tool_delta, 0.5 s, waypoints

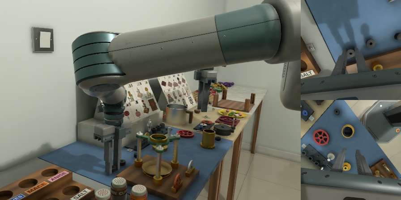R 237 259 1036, 1 100 0, 18 0 -98, 32. L -110 428 790, 0 100 0, 64 0 77, 25. Base. Camera 449, 1 22 98, 100 -5 0

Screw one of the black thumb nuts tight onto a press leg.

R500500500 L477527380500499457475 B500500500
